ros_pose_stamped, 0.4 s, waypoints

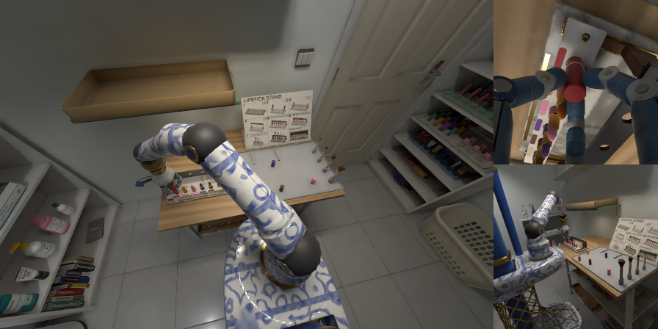R 443 404 87, 0 0 -100, 98 -18 0, 19, tips 0 -18 146, 14 8 147, -16 9 146. Base. Head -11 54. Camera 12 137 771, 58 -12 -80, -20 -98 0
pose: {position: {x: 0.4432, y: 0.4037, z: 0.0867}, orientation: {x: 0.767, y: 0.642, z: -0.002, w: 0.001}}
gripper: {position: 0.0193}
thumb: {thumb_x: 0.0000, thumb_y: -0.0183, thumb_z: 0.1458}
index: {index_x: 0.0139, index_y: 0.0083, index_z: 0.1466}
middle: {middle_x: -0.0160, middle_y: 0.0094, middle_z: 0.1460}
base: {forward: 0.0000, left: 0.0000, turn_left: 0.000}
head: {pan: -0.199, tilt: 0.934}

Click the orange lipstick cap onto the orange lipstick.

pose: {position: {x: 0.4433, y: 0.4038, z: 0.0924}, orientation: {x: 0.767, y: 0.641, z: -0.002, w: 0.001}}
gripper: {position: 0.0287}
thumb: {thumb_x: 0.0000, thumb_y: -0.0222, thumb_z: 0.1458}
index: {index_x: 0.0197, index_y: 0.0117, index_z: 0.1465}
middle: {middle_x: -0.0198, middle_y: 0.0117, middle_z: 0.1459}
base: {forward: 0.0000, left: 0.0001, turn_left: 0.000}
head: {pan: -0.197, tilt: 0.934}
